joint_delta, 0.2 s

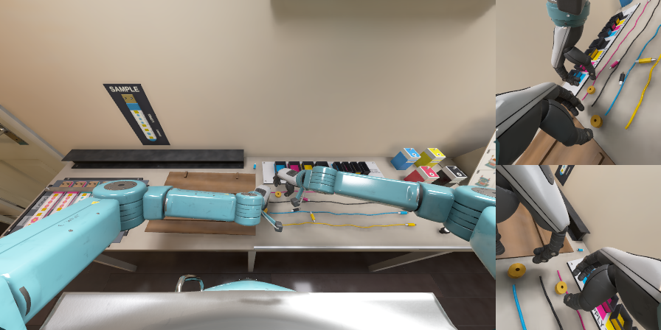R joints 58 44 -89 103 28 -43 50, 465 -137 61, 5 3 -100, 86 50 5, 38, tips 15 20 124, 24 74 126, 7 73 125. L joints 56 12 -96 101 13 -75 80, 392 -52 60, 4 -1 -100, -94 34 -4, 38, tips 15 -21 124, 24 -73 125, 6 -74 125. Torso joints 426. Base. Head 0 50. Camera 111 0 629, 64 0 -77, 0 -100 0

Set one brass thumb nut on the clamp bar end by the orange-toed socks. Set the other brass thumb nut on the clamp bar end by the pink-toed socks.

R476478502466474516507499t500500500i500500500m500500500 L480479493452480526503501t500500500i500500500m500500500 B500500500 E500500
